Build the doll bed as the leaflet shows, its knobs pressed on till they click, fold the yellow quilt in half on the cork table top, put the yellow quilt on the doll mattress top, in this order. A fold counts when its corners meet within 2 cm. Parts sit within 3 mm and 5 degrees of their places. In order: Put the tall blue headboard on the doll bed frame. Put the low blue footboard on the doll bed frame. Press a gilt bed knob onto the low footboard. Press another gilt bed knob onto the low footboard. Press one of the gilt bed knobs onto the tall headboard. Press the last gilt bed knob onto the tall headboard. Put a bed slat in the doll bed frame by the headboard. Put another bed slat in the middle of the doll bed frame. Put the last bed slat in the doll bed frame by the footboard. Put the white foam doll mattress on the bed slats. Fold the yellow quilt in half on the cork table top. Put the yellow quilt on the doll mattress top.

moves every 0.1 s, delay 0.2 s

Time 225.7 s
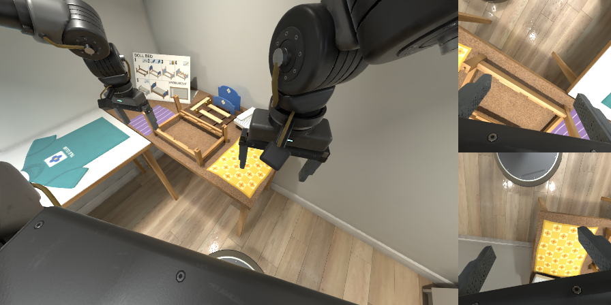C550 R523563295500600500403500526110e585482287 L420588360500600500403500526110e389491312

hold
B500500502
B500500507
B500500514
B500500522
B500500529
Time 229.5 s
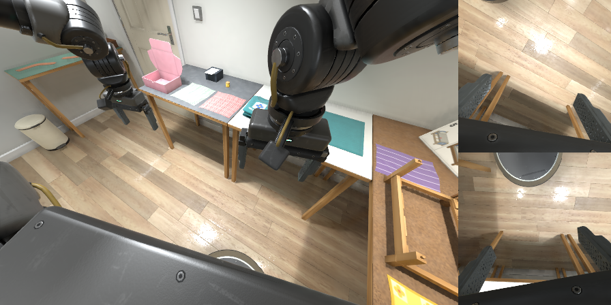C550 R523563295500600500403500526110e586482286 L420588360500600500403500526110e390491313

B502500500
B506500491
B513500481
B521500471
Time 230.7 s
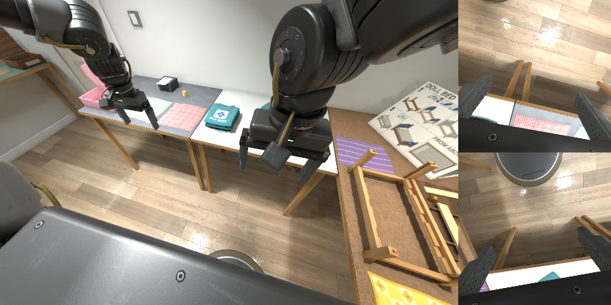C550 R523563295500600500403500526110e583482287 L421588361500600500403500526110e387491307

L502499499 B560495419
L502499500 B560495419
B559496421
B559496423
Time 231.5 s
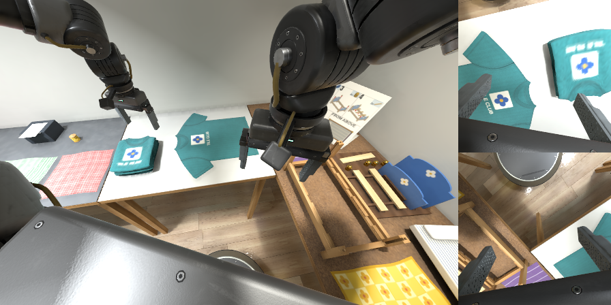C550 R523563294500600500403500526110e583482286 L421588361500600500403500526110e387491306

L499499498 B537498450
B531498458
B525498468
B518499476
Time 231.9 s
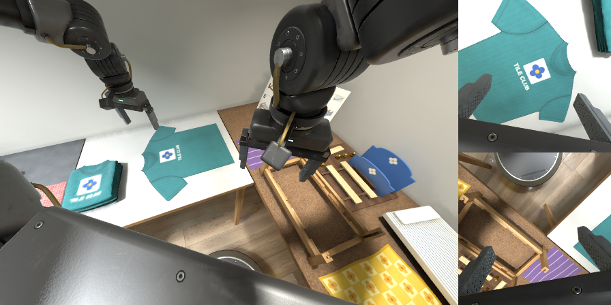C550 R523563294500600500403500526110e584482286 L421588361500600500403500526110e388491309

L499499498 B510499488
R498499498 L497499497
hold
hold
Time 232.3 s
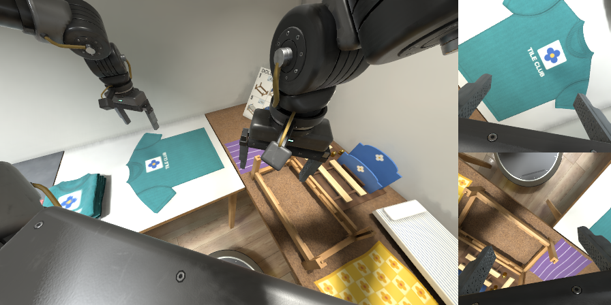C550 R523563294500600500403500526110e585482286 L420588360500600500403500526110e389491311

hold
hold
hold
hold
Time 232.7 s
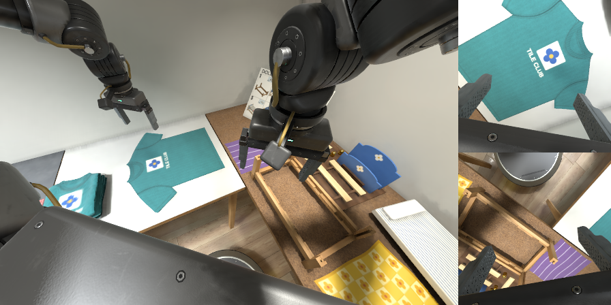C550 R523563295500600500403500526110e585482287 L420588361500600500403500526110e389491312

hold
hold
R500500500
hold
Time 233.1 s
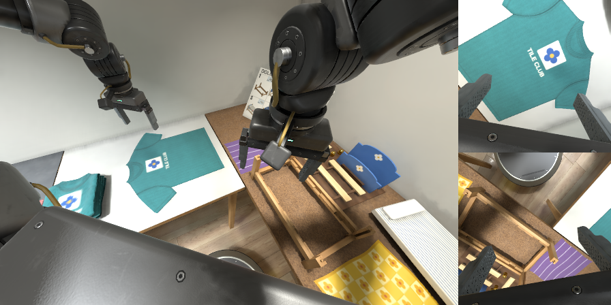C550 R523563295500600500403500526110e585482287 L420588360500600500403500526110e389491312

B500500497
B501500490
B502500480
R502500500 B502500471
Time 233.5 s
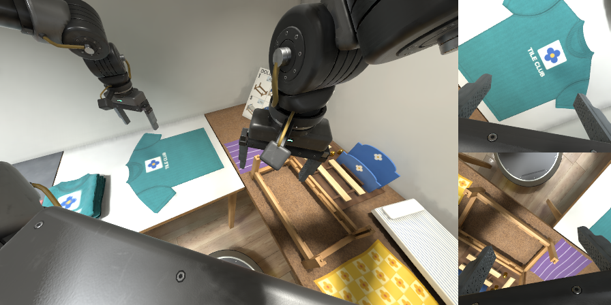C550 R523563295500600500403500526110e585482287 L420588360500600500403500526110e389491312

L503500501 B503500462
B504500452
B504500445
B504500439
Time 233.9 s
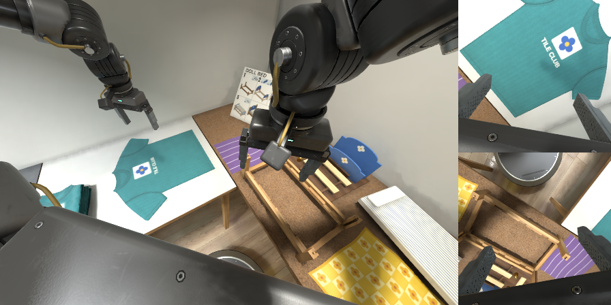C550 R523563295500600500403500526110e584482288 L421588361500600500403500526110e388491310

R501500499 L501499500 B505500433
B505500427
R502500500 B505499423
L501500500 B506499419
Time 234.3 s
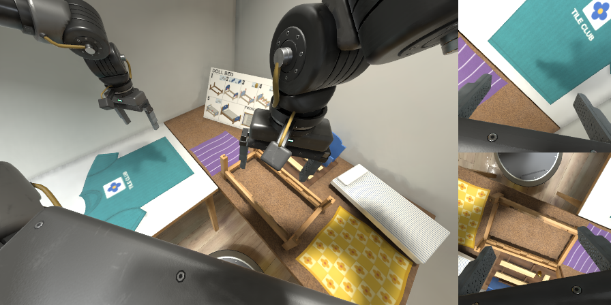C550 R523563295500600500403500526110e584482289 L421588361500600500403500526110e387491309

B506499419
B505499419
B505499419
L500499499 B506499420
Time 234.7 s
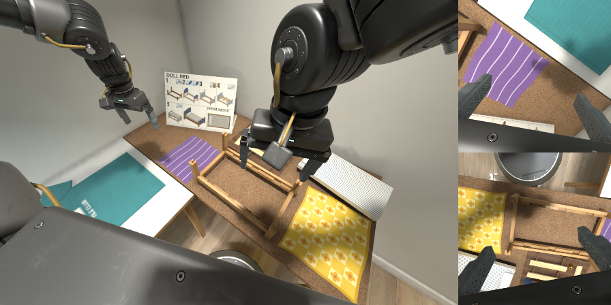C550 R523563295500600500403500526110e583482289 L421588361500600500403500526110e387491309

B506499423
B505499427
B504499432
B504499437
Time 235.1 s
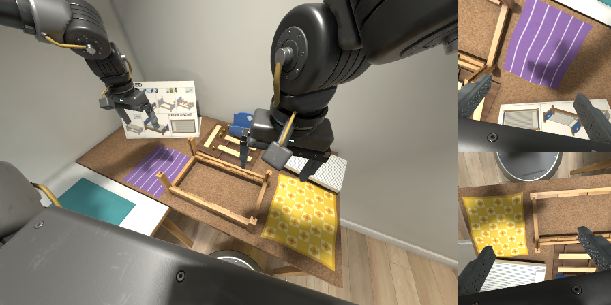C550 R523563295500600500403500526110e584482288 L421588361500600500403500526110e387491309

L499499498 B504499445
B503499451
B502499459
R499500500 L499500499 B502499469
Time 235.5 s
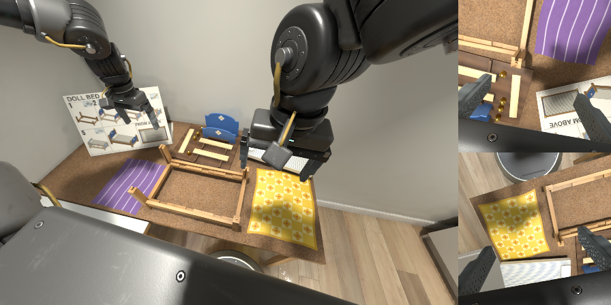C550 R523563295500600500403500526110e584482288 L421588361500600500403500526110e388491310

B501499477
L498500499 B500499488
hold
hold
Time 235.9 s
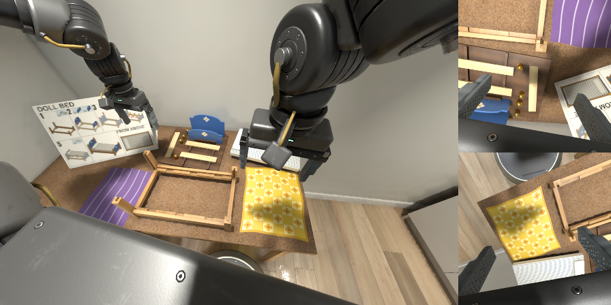C550 R523563295500600500403500526110e585482287 L421588360500600500403500526110e389491312

R499500500
L500500500
hold
hold
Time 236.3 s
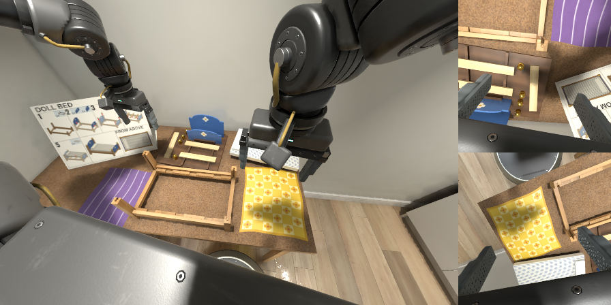C550 R523563295500600500403500526110e586482287 L420588361500600500403500526110e390491312

hold
B500500500
L499500500
L497499500
L494497499501499500500
L491495499
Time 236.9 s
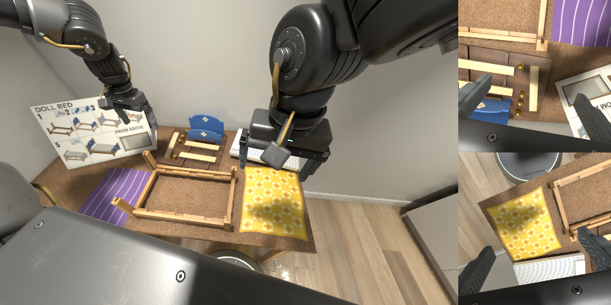C550 R523563295500600500403500526110e585482287 L420588361500600500403500526110e389491312

L487495498501499499500
L483494497502499499500
L481493497502499499500e487498484
L478493496502498499500e487497482
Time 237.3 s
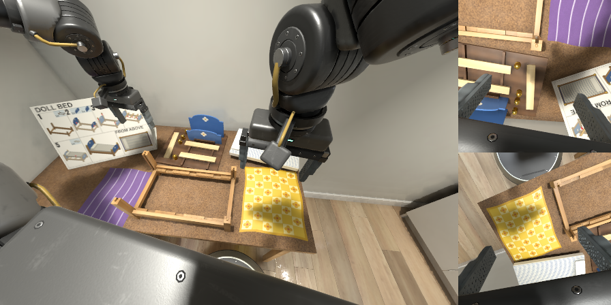C550 R523563295500600500403500526110e585482287 L417586360501600501403500525110e386491310

L476493494502498499500e484499481
L475493492503498498500e480502478
L474495491503498497500e478504476
L474497489503499497500e478507476
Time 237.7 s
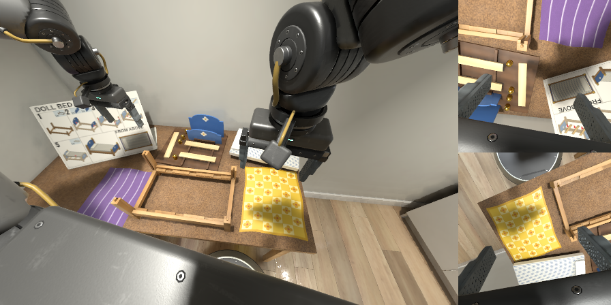C550 R523563295500600500403500526110e585482287 L408583358502600504403501523110e380491302

L474499488502499496500e477509475
L475501487502499496500
L477504486502500495500
L480507485502501494500
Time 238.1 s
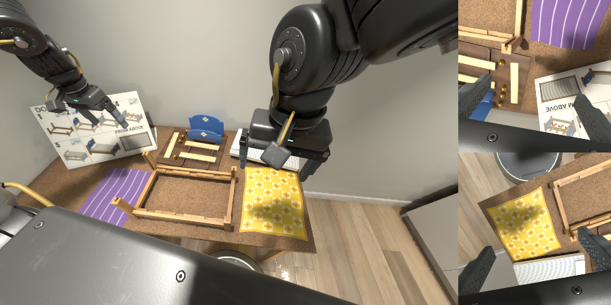C550 R523563295500600500403500526110e585482287 L397582354508599508402506521110e371494292

L484511484502502493500
L489514485502503493500
L494517486502504492500
L500519487502506492500e482531484
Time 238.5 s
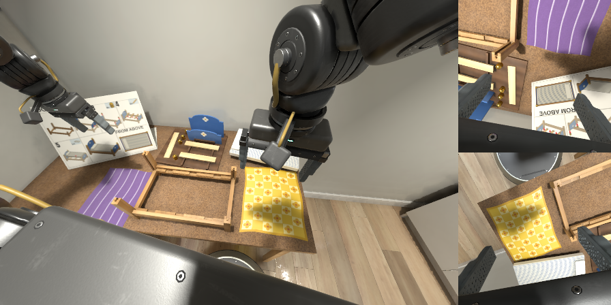C550 R523563295500600500403500526110e585482287 L388585348517598512403514522110e360502281

L506521489502507491500e483535488
L511522492502509491500e485538493
L516522494503510491500e488538496
L522521496503512491500e491539502
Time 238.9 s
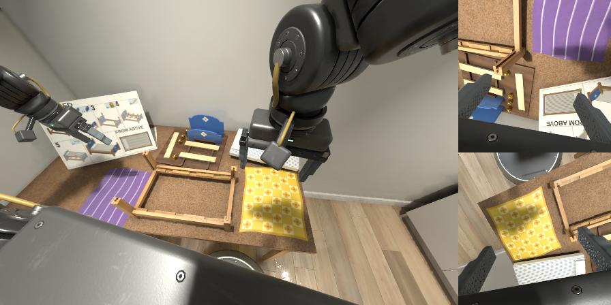C550 R523563295500600500403500526110e585482287 L388593343529595513408524531110e352515274

L528519499503514491500e494538508
L533517501504516492500e497537513
L537516502505517493500e499535516
L539512504505518493500e503531522
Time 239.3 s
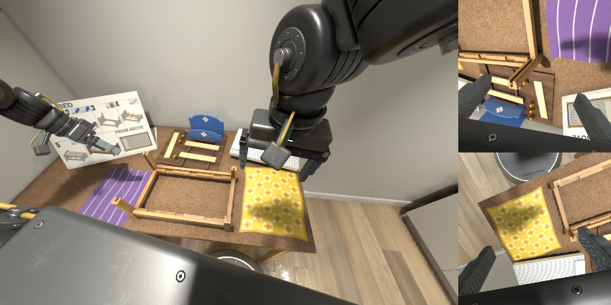C550 R523563295500600500403500526110e585482287 L395601341542590511417533544110e348531275

L540508505506519494500e506526526
L541505505507520495500e508523528
Re499500500 L540503505507521497500e511517530
L539501505507521498500e513512532
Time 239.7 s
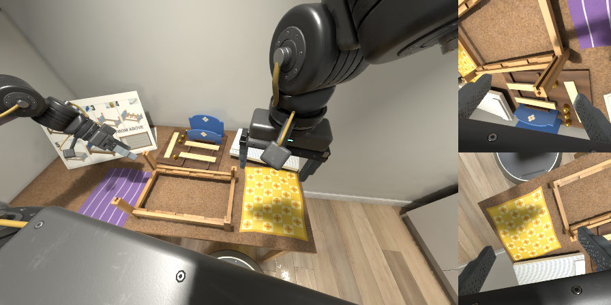C550 R523563295500600500403500526110e585482287 L412607343554584504437537569110e349544283

L537498506508522500500e516505533
L533499504508522502500e517499532
L526499504507520503500e516495531
L520500503507519505500e517493528
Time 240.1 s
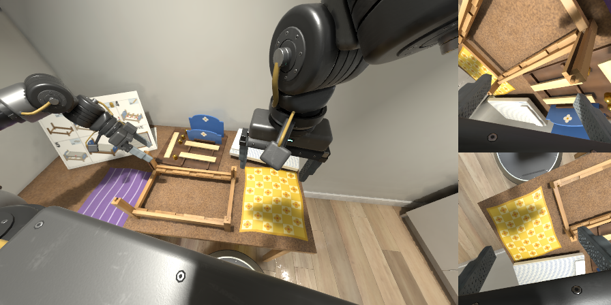C550 R523563295500600500403500526110e585482287 L428607345557582496462531587110e355549296

L514500503507518507500e517489526
L510499504507518508500e516483525
L505498505507516509500e517481521
L501496506507515510500e515478518
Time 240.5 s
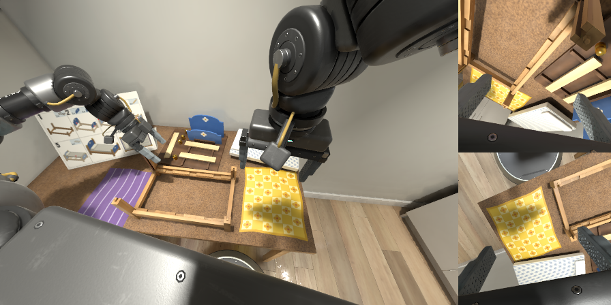C550 R523563295500600500403500526110e585482287 L437608346549587490487519597110e362547308

L497495506507514511500e516477516
L494494506506513511500e516475514
L492493507506512511500e514475511
L490492507506511510500e513476508
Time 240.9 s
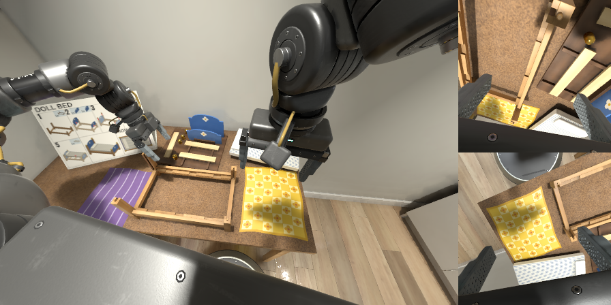C550 R523563295500600500403500526110e585482287 L437606349534593489507509599110e368537315

L489491507505509510500e511478506
L489490507505508509500e511477504
L489490507504507509500e510478503
L489490506504506508500e508480501
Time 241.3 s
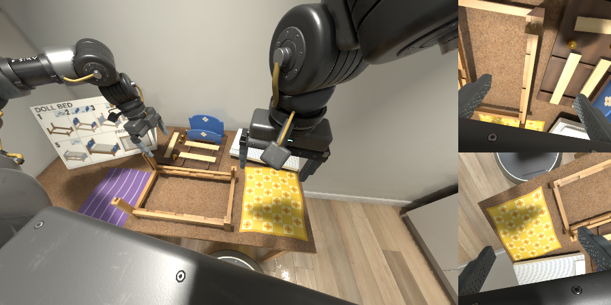C550 R523563295500600500403500526110e585482287 L433603352518598493522503598110e373528319

L489491505503505507500e507485501
L490492504503504506500e506487500
L492493504502503505500e505488500
L493494503502503504500e505490500
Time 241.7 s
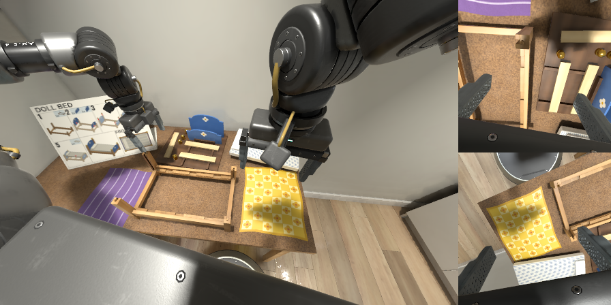C550 R523563295500600500403500526110e585482287 L429599354507600497530501595110e377520319

L495496502501502503500
L498497501501501502500
L499499500
hold
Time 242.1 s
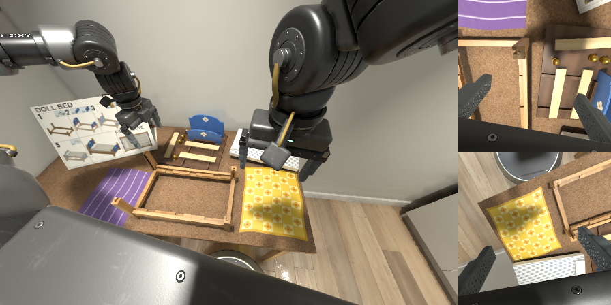C550 R523563295500600500403500526110e585482287 L426597356501600500534500594110e378516319

hold
hold
R505501500500506500500 L511502512500499500460e514491508
R509503501500512500500 L523503526501498500460e528487518
R514505502500516500500e511496493 L533504538502497500460e538490525
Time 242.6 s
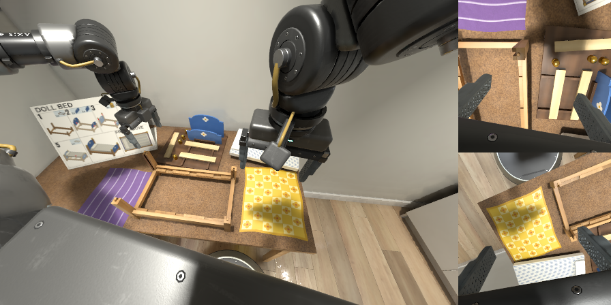C550 R523563295500600500403500526110e585482287 L426597356500600500534500594110e378516319

R517505502500518500500e512494490 L538505543503496499460e542497527
R516505501500520500500e514499493 L538506544503496499462e544501527
R515504500500520500500 L538505544504496499500e545505526
R514505500500520500500 L538506545504496499500e547510525
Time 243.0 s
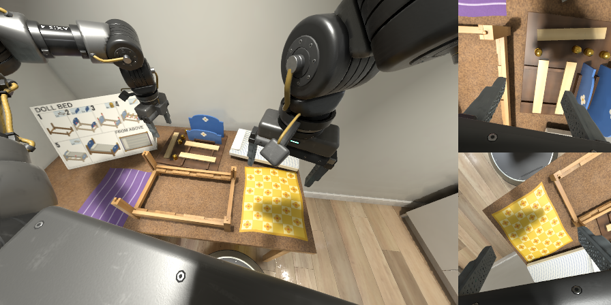C550 R528565295500600500411500546110e589481284 L437598369500600502531498595067e393512328

R516505501500520500500 L538506545503496499500
R516506502500520500500 L539506545503496499500
R516505502500520500500 L538505544504497499500
R515505501500520500500 L532505537503497499500
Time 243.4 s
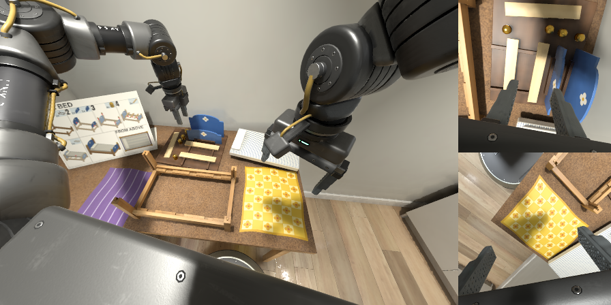C550 R534567295500600500428500569110e595483284 L453601388501600506525494597044e413515339

R515505500500520500500 L523504527
R515505500500520500500 L513502515502499500500
R515504501500520500500 L504500506
R515504501500520500500
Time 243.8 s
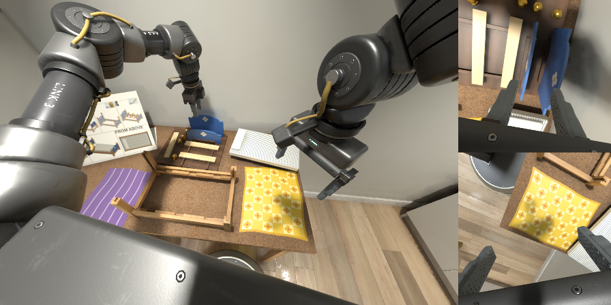C550 R540569296500600500448500585110e601486283 L465602402502600509521491597044e433520344

R515505500500520500500e512502495
R515505501500520500500e512502495
R515505501500520500500e512504495
R516506501500520500500
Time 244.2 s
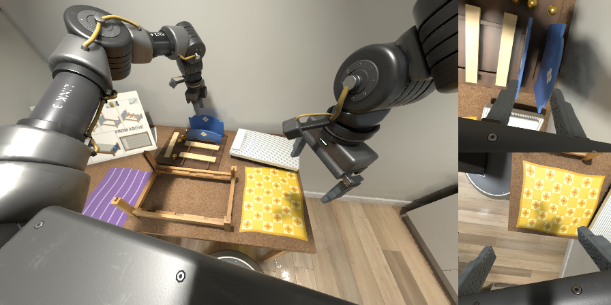C550 R547571297500600500478500598110e607488282 L467603404502599510521490597044e435521345

R516505501500520500500
R515504501500520500500
R515505501500520499500e509498492
R515505501500520499500e507494488
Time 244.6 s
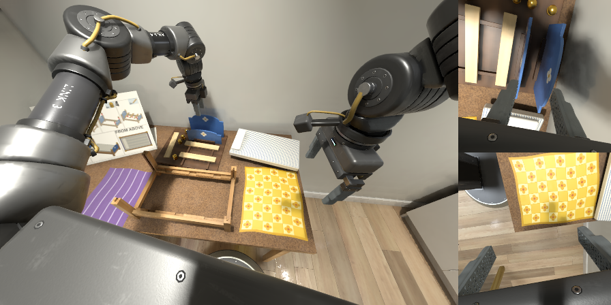C550 R553573297499600500507500600110e612490279 L467603404502599510521490597044e435521345

R515504501500520500500e509496488
R515505501500520500500
R516505501500520500500
R516506501500520500500
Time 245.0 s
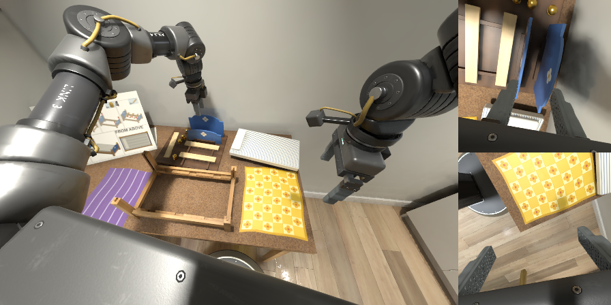C550 R560575297500600500535500594110e616489276 L467603404502599510521490597044e435521345

R515505501500520500500
R515505501500519500500
R515505501500520500500
R515505501500520499500
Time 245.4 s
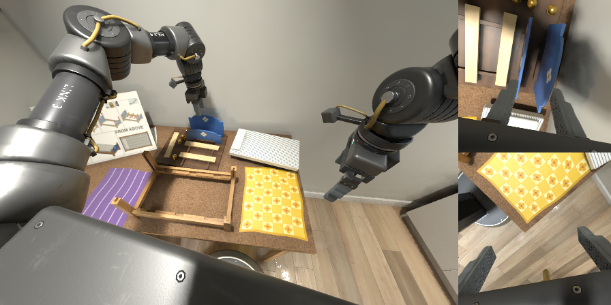C550 R566578298500600500561500579110e621492273 L467603404502599510521490597044e435521345

R515505501500520499500
R515505501500520500500e508500491
R516505501500520500500e506494487
R516504501501520500500e506496488
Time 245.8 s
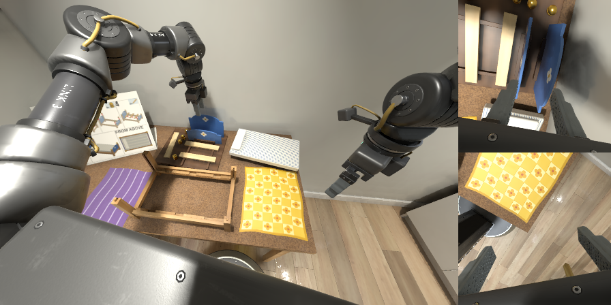C550 R572580299500600500581500559110e626495271 L467603404502599510521490597044e435521345

R515504501501519500500e508502491
R515505501500520500500
R515505501500520500500
R516505501500520500500
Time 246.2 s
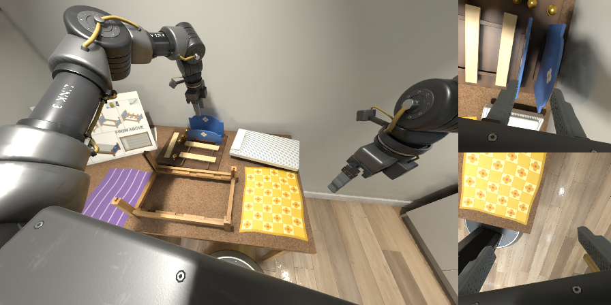C550 R579582299500600500594500533110e629494267 L467603404502599510521490597044e435521345

R515505501500520500500
R515505501500520500500
R515505501500520499500
R516505501500520499500
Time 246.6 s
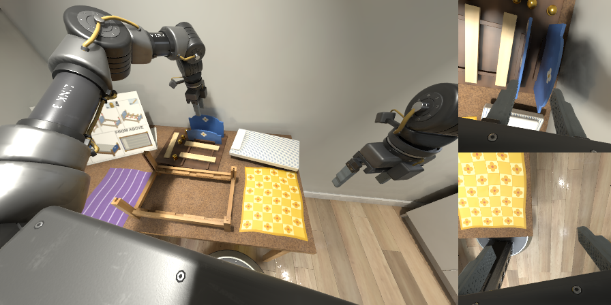C550 R585584299499600500600501505110e633498264 L467603404502599510521490597044e435521345

R515505501500520500500e507504492
R515505501500520500500
R515505501500520500500
R515505501500520500500
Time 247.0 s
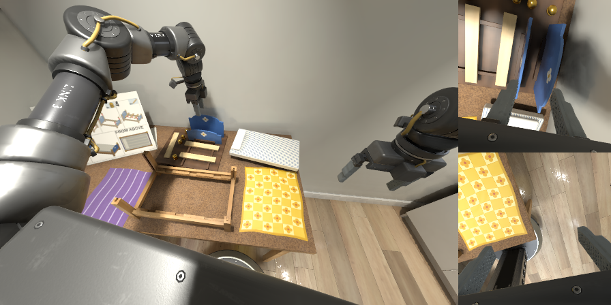C550 R592586300500600500597500476110e637500261 L467603404502599510521490597044e435521345

R516505501500520500500
R516505501500520499500
R515505501500520499500
R515505501500519500500
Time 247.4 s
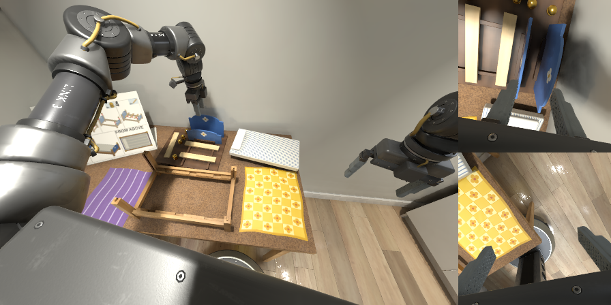C550 R598588300500600500586500449110e640503258 L467603404502599510521490597044e435521345

R515505501500520500500
R515505501500520500500e505504493
R515505501500520500500
R515505501500520500500
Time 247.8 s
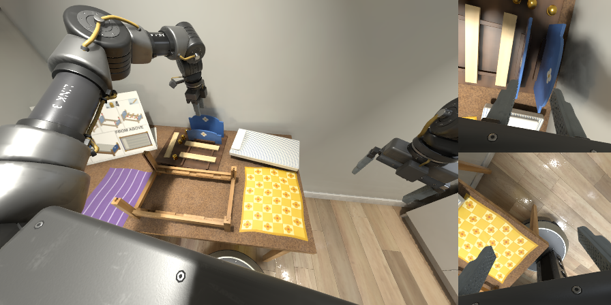C550 R604590301500600500568500427110e643506256 L467603404502599510521490597044e435521345

R515505501500520500500
R515505501500520499500
R515505501500519499500
R515505501500519500500
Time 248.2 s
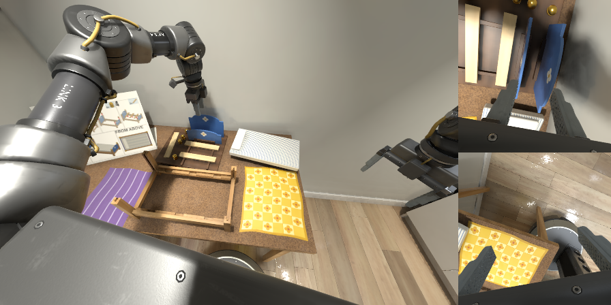C550 R611592301499600500544500410110e646509253 L467603404502599510521490597044e435521345

R516505501500520500500
R515505501500520500500e504504495
R515505501500519500500e503502495
R512503501501516499500
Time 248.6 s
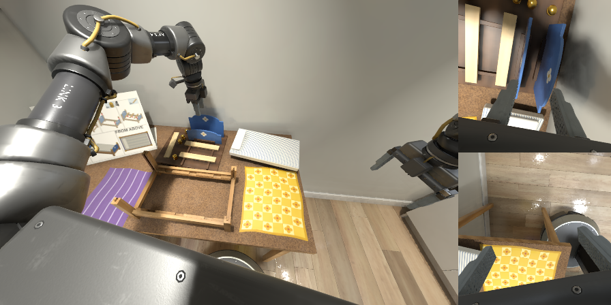C550 R617595302500600500517500401110e648512251 L467603404502599510521490597044e435521345

R509502501500512499500
R504501500500506500500
hold
R500500500
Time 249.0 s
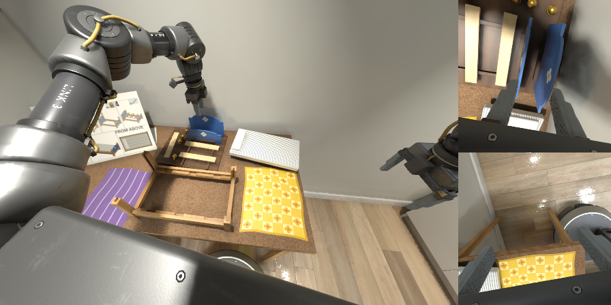C550 R622596302500600500493500400110e649513250 L467603404502599510521490597044e435521345

hold
hold
L502507508500499500500
L505515516
L507521520
